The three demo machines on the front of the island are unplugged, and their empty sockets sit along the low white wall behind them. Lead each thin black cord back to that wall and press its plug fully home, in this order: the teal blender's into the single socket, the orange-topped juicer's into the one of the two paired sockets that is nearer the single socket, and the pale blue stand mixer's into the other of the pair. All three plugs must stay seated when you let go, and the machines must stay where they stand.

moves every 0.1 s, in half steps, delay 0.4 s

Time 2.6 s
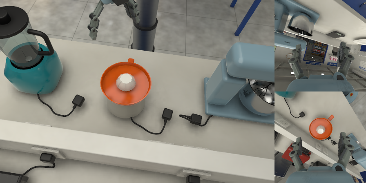C560 R488602356500600500580500560104e425505385 L661633409503555416596523518104e611610518

hold
R500500498
R497502490498504498500
R492504474496508496500
R485508457494514494500
R477514443492520492500
R468520432489528491500
R458530426489534491500
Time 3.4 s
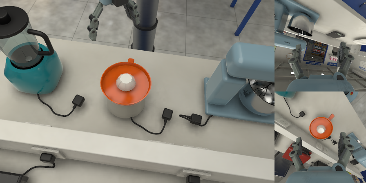C560 R487602355501600499581500559104e424506385 L662634409503555416596523518104e610610518

R445542425492536492500
R436556428494540494500e473594522
R428572440496544494500e481610523
R423590456500548496500e486620531
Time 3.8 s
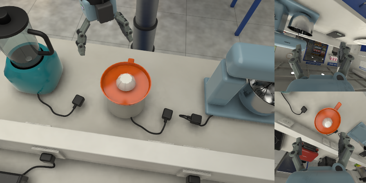C560 R481606341506599492590498544104e417518387 L661633409503555416596523518104e611610518

R422604475504548498500e498620532
R432618496510544499500e510620535
R443624515512542501500
R456624533514538503500
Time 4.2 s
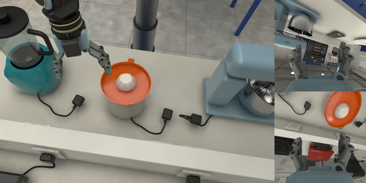C560 R467619327509599487599493515104e411539392 L661633409503555416596523518104e611610518

R469616546516534505500 L500498502
R481606553518528505500
R491592553516522503500
R497574546514516503500
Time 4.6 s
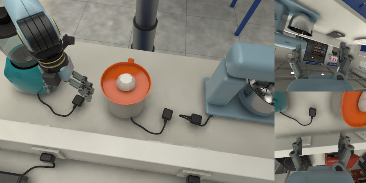C560 R453645328507600493598492481104e413565399 L661633409503555416596523518104e611610518

R500552536510512503500
R503528522506506502500
R501510510
hold
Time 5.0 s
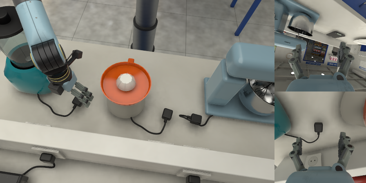C560 R450666338505600505593498462104e420582406 L661633409503555416596523518104e611610518

hold
hold
R500500500500500500460
R500500500500502500460
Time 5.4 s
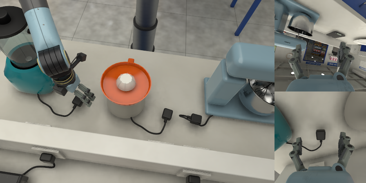C560 R450672342504599509591500459104e424588408 L661633409503555416596523518104e611610518

R500498502500502500460
R500498502500500500460
R500500500500500500471
hold
hold
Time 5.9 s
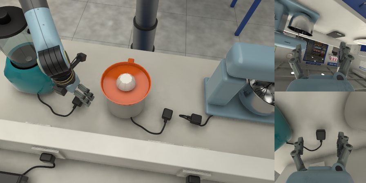C560 R450672342504599509591500458092e424588408 L661633409503555416596523518104e611610518

hold
R500502502
R500510502
R500518500
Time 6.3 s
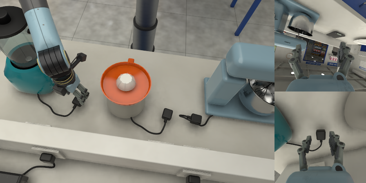C560 R450672342504599509591500458056e424588408 L661633409503555416596523518104e611610518

R502528500
R502532498
R502532500500498500500
R500524500
R500516500
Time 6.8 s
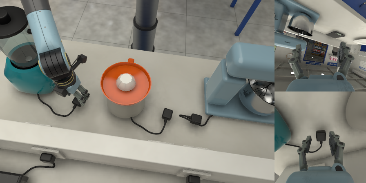C560 R450675342504599510591500458056e425589408 L661633409503555416596523518104e611610518

R498508500
R500504500
hold
hold
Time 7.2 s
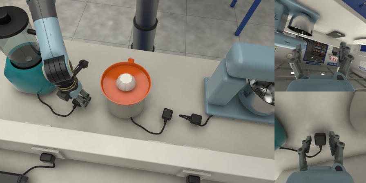C560 R450681342504599510591500459056e430593408 L661633409503555416596523518104e611610518

R500498502500500500464
hold
hold
R500500500
hold
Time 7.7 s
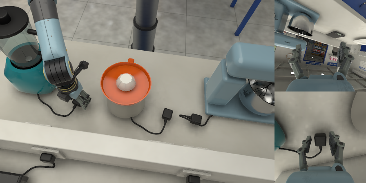C560 R450682342504599510591500459056e431594408 L661633409503555416596523518104e611610518

hold
hold
hold
hold
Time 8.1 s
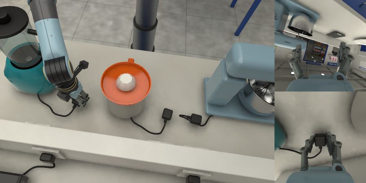C560 R450682342504599510591500459036e431594408 L661633409503555416596523518104e611610518

hold
R500500500500500500514
hold
hold
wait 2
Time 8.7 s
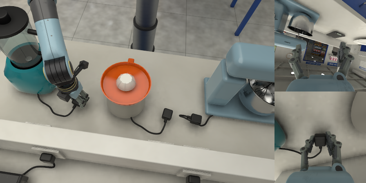C560 R450682342504599510591500459035e431594408 L661633409503555416596523518104e611610518

hold
R500496500
R500490500
R498482500
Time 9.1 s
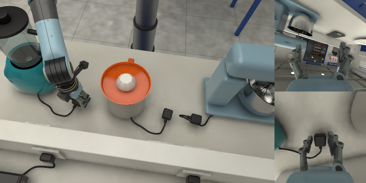C560 R450682342504599510591500459049e431594408 L661633409503555416596523518104e611610518

R498470498
R498464498500500500506
R500464498
R498470498
R500480500
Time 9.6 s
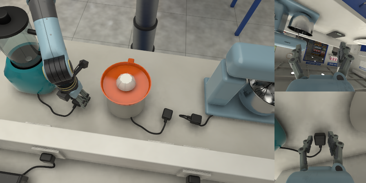C560 R450680342504599510591500459050e430593408 L661633409503555416596523518104e611610518

R500490500
R500496500
hold
hold
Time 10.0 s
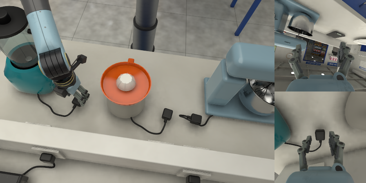C560 R450673342504599509591500459056e425589408 L661633409503555416596523518104e611610518

hold
hold
R500506502498500500500
R500516502
R500526502
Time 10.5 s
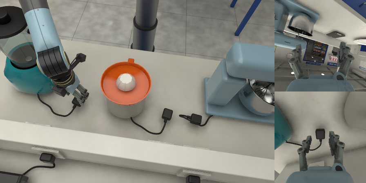C560 R450672341504599510591500459055e424588407 L661633409503555416596523518104e611610518

R502530500
R500530500
R500528502498498500500
R500520502
R500512502
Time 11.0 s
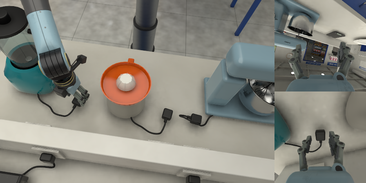C560 R450675342504600509591500459055e426590408 L661633409503555416596523518104e611610518

hold
R500502500
R500500500500500500464
hold
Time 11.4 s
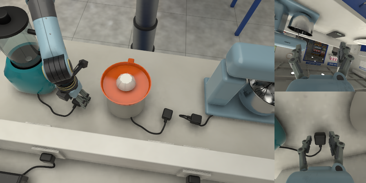C560 R450681342504600509591500459056e430593408 L661633409503555416596523518104e611610518

hold
hold
hold
hold
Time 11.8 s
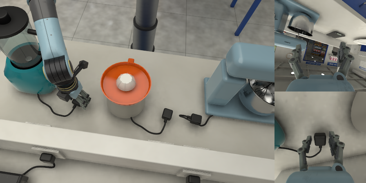C560 R450682342504600508591500460052e430594408 L661633409503555416596523518104e611610518

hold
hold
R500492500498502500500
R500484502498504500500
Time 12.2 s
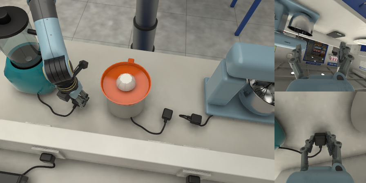C560 R450682342504600508591500460035e430594408 L661633409503555416596523518104e611610518

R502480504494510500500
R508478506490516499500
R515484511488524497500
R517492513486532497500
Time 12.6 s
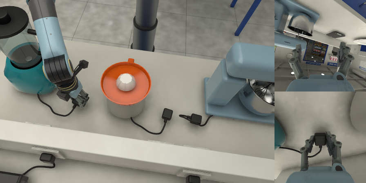C560 R450681342504600508591500459035e430593409 L661633409503555416596523518104e611610518

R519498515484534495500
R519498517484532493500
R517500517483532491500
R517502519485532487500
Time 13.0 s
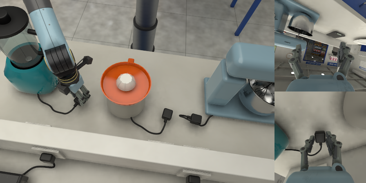C560 R452677343505600499584495446037e423590412 L661633409503555416596523518104e611610518

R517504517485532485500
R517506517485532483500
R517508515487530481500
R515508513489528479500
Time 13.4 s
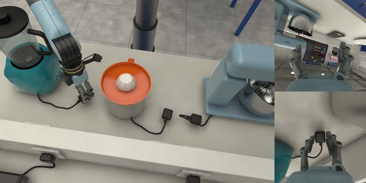C560 R457677346508598485568483428038e417587418 L661633409503555416596523518104e611610518

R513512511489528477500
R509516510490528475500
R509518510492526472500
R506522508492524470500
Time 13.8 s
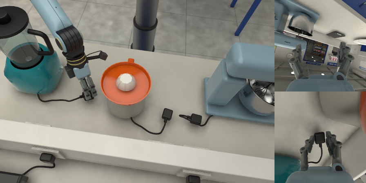C560 R461678349516594471547467418037e413585423 L661633409503555416596523518104e611610518

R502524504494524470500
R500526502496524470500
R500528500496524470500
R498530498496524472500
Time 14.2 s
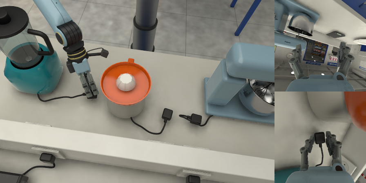C560 R463677351526587457524452416036e410584428 L661633409503555416596523518104e611610518

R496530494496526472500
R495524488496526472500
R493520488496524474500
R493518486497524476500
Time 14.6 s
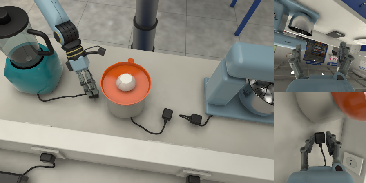C560 R464677351537575445498441419036e409585434 L661633410503555416596523518104e611610518

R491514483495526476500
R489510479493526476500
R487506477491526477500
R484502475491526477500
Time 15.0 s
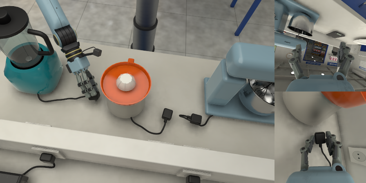C560 R464679349543561434471440426035e412589439 L661633409503555416596523518104e611610518

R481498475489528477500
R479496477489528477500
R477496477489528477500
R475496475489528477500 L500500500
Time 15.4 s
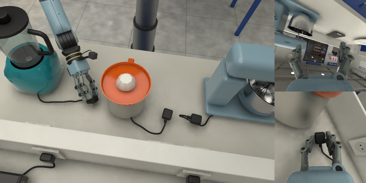C560 R462679345540548422447443437035e417595442 L661633409503555416596523518104e611610518

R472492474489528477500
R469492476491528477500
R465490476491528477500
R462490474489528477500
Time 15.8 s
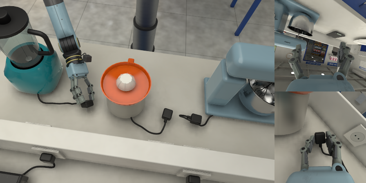C560 R458678340531535412427450454035e422599443 L661633409503555416596523518104e611610518

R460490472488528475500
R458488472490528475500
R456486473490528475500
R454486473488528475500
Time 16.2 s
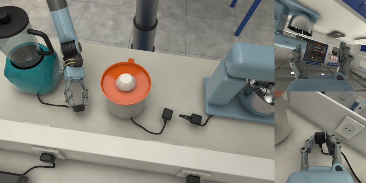C560 R451676334518523404411462474035e427603442 L661633409503555416596523518104e611610518

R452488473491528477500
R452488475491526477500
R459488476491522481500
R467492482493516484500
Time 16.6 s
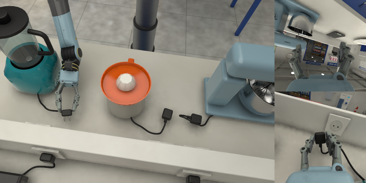C560 R442673328502513401402479495035e431605438 L661633409503555416596523518104e611610518

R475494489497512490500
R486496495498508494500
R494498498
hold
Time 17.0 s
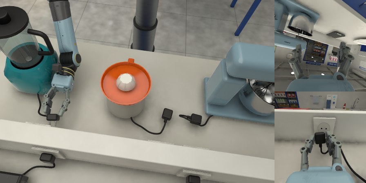C560 R432671323487506401401496513035e435607433 L661633409503555416596523518104e611610518

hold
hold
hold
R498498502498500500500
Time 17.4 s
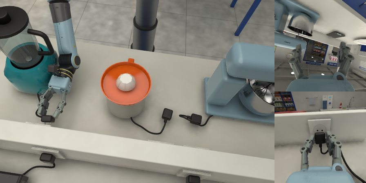C560 R430670322483505402402500517035e436607431 L661633409503555416596523518104e611610518

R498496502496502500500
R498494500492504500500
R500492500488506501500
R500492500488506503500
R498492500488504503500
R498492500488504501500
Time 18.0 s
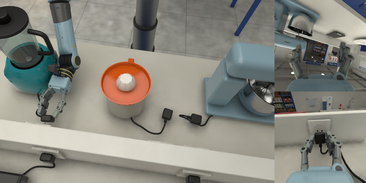C560 R429669322482503402402500518035e436607431 L661633409503555416596523518104e611610518

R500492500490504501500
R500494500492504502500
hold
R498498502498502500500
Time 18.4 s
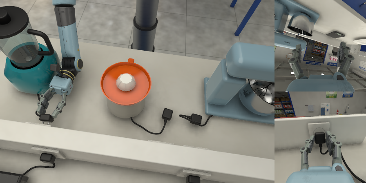C560 R429668322479494402402501521035e441609428 L661633409503555416596523518104e611610518

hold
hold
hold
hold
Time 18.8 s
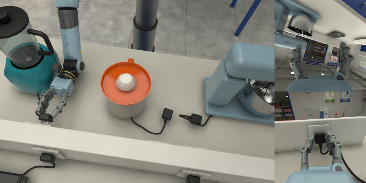C560 R429667321477489403403501523035e445610426 L661633409503555416596523518104e611610518

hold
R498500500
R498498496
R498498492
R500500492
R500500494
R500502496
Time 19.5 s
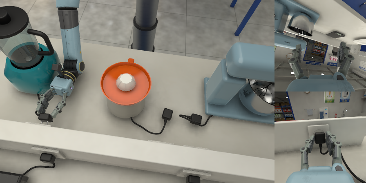C560 R429667321477489403403501523035e445610425 L661633409503555416596523518104e611610518

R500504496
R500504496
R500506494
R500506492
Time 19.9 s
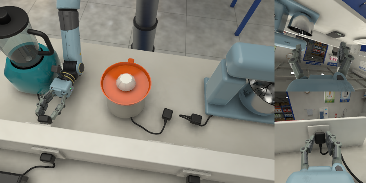C560 R429667320477489403403501523035e446610424 L661633409503555416596523518104e611610518

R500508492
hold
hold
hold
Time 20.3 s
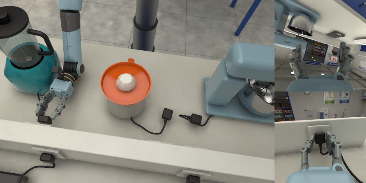C560 R429667319476487404403501524035e448610421 L661633409503555416596523518104e611610518

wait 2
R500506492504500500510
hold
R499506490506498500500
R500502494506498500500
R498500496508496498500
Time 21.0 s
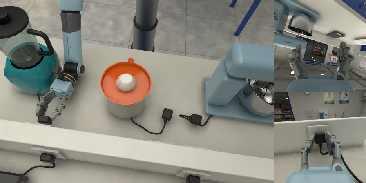C560 R429667319476487404403501524035e449610420 L661633409503555416596523518104e611610518

R498500494512494497490
R498502492512494499500
R497502490512494499500
R498502492510496499500
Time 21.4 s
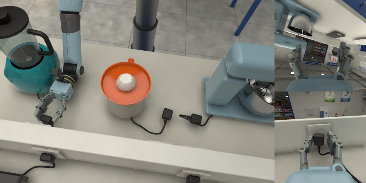C560 R429668318477490403403501523046e449609420 L661633409503555416596523518104e611610518

R498502494508496500500
R498500496506496500500
R498500496
hold
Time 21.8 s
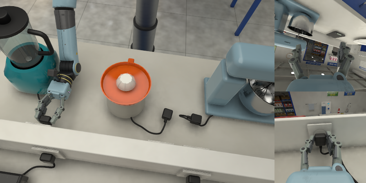C560 R429668316481498402402501519036e442608424 L661633409503555416596523518104e611610518

hold
R500500498500502500490
R498500498500502500490
R498500498500500500490
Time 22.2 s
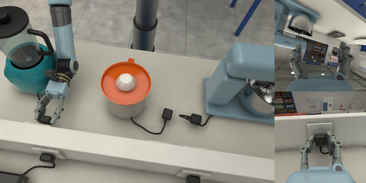C560 R429668316484503401401500516036e439607425 L661633409503555416596523518104e611610518

hold
hold
hold
R498500498502500500500
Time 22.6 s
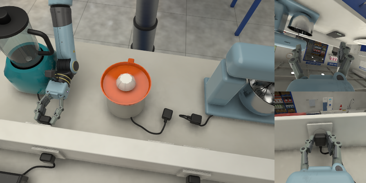C560 R429668315483503401401500517036e439607425 L661633409503555416596523518104e611610518

R498498498506500500500
R498498498508502500500
R498498496508500500500
R497498490
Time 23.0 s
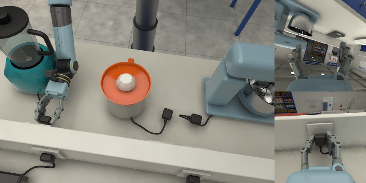C560 R429668315483503401401500517035e439607425 L661633409503555416596523518104e611610518

R497500482502500500500
R496500474
R494500470
R494500472
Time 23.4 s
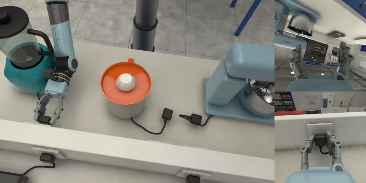C560 R429668315483509402401500517035e436606427 L661633409503555416596523518104e611610518

R494500468
hold
hold
R497500486 L498500494
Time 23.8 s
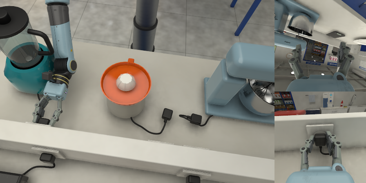C560 R428668313484509402401500517035e437606424 L662633410503555416596523518104e611610518

R498500494
R500500502
R500500506
R500500508
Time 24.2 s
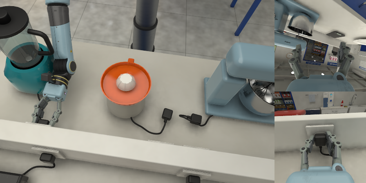C560 R428668312484509402401500516035e438605423 L662633410503555416596523518104e611610518

hold
hold
R500500508500502500520
hold
